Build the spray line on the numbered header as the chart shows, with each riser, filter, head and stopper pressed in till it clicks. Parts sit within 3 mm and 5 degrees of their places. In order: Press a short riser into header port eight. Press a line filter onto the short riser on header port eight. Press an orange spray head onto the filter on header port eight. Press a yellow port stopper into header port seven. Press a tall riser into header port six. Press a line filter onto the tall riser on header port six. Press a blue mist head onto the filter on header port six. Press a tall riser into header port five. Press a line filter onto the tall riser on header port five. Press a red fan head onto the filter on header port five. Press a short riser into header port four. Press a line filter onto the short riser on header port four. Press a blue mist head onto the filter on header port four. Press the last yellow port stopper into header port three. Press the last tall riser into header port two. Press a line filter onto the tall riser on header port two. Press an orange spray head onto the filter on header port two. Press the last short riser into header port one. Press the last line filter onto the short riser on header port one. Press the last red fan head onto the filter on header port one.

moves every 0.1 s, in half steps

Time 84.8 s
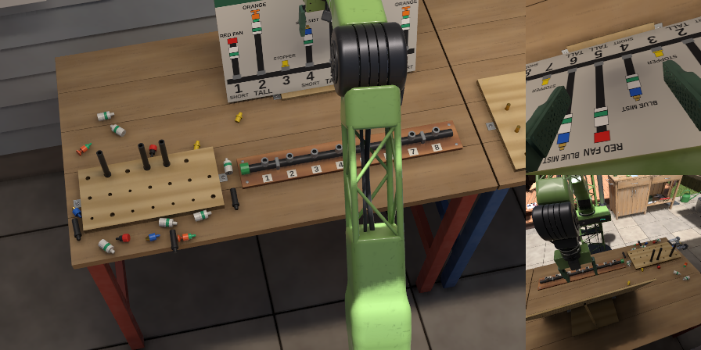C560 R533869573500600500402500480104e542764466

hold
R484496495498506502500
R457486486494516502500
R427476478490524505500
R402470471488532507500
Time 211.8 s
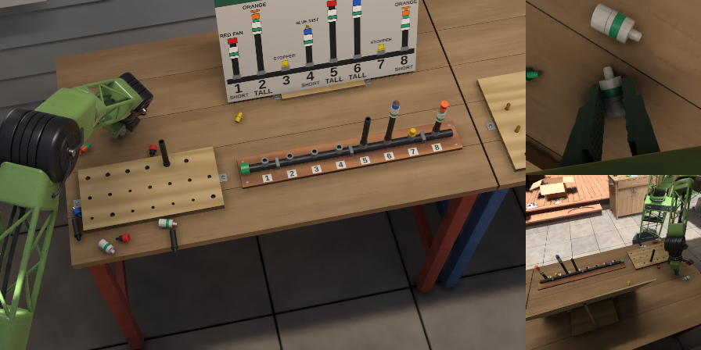C560 R393934540469593520555500583019e392799444

R500452500
R500440500
R500456500
R500486500498500500500
hold
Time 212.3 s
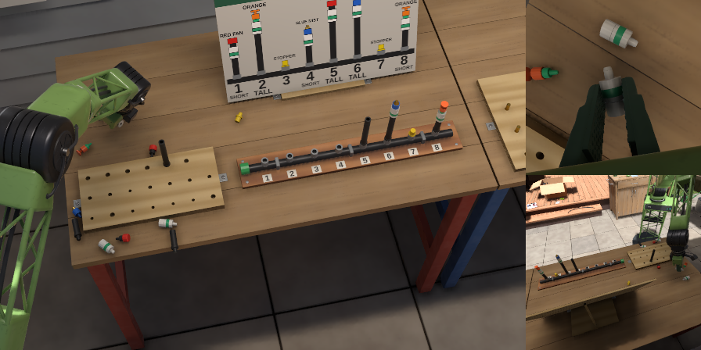C560 R393925540469593520555501583019e391793440

hold
hold
hold
R530492498506494494500
R562482497511488485500
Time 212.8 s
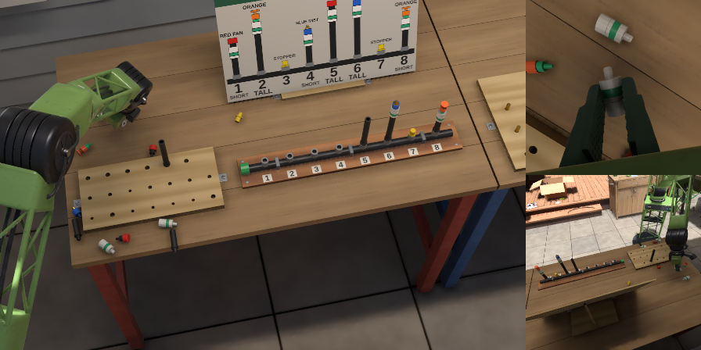C560 R398923540472594522552496585019e391792440

R594474495515484479500
R612470494517480475500
R624468492517478471500
R626468489516478469500
R626468489518478469500
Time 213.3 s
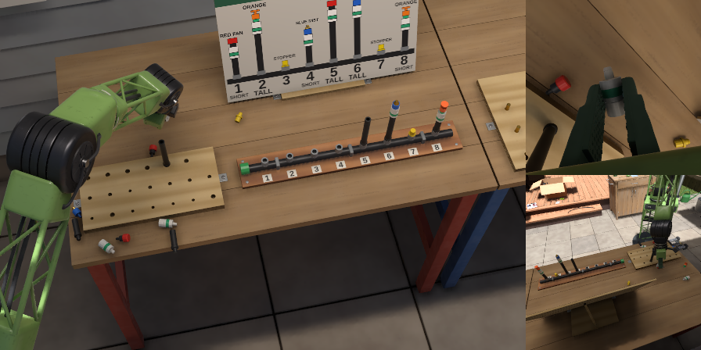C560 R430915538490594533530471591019e403786432

R628468487518478469500
R627472485516478467500
R628472487514480465500
R628470487514480465500
R627470485514480465500
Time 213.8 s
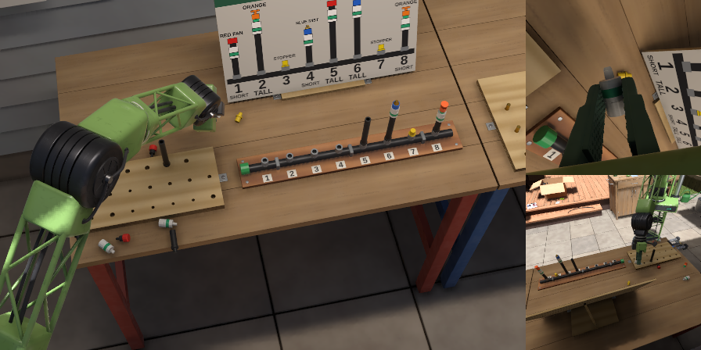C560 R465906535510588547499453588019e416782423

R629470485512480463500
R627470485510482461500
R627470485510484461500
R627468485508484460500
R628466487506484458500
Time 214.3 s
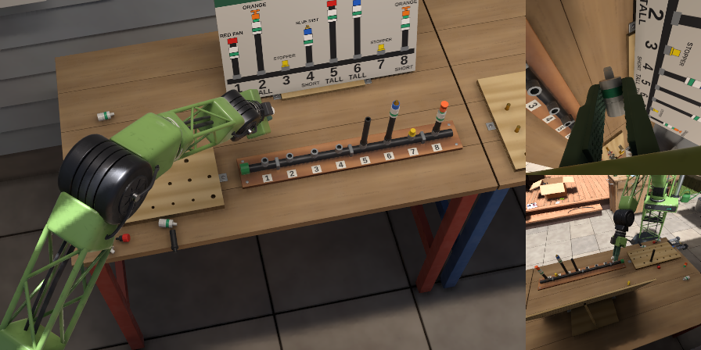C560 R498899531529577556469452582019e429782416

R628466487506486456500
R630464487504488456500
R626462489502490456500
R620466488502492456500
R612470490500494456500
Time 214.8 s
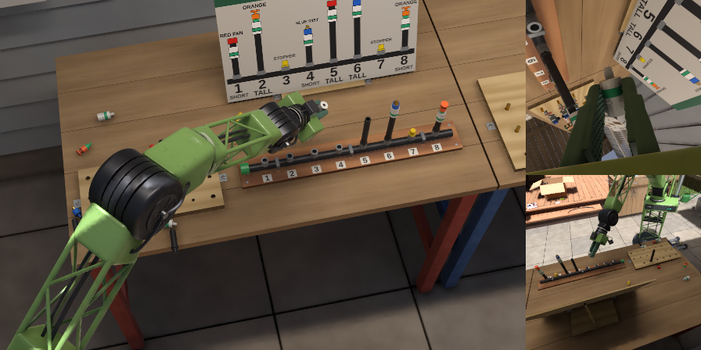C560 R535888527552557563441471575019e442787412

R612470490498496456500
R616468492496498454500
R606482493496498456500
R582498496496500464500
R552518497497500476500
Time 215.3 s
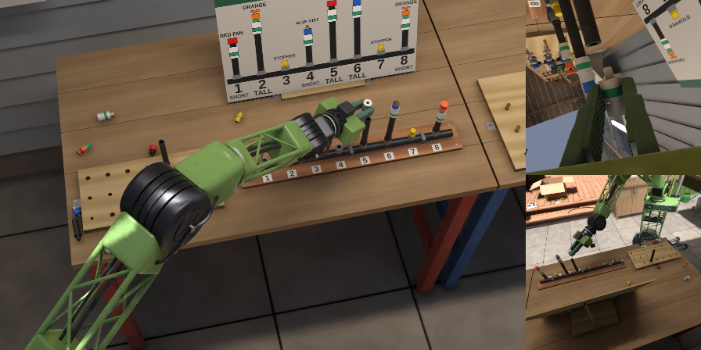C560 R562883525569538562433498575019e453798411

R520532499499500490500
R502530502
hold
R498504500
hold
hold
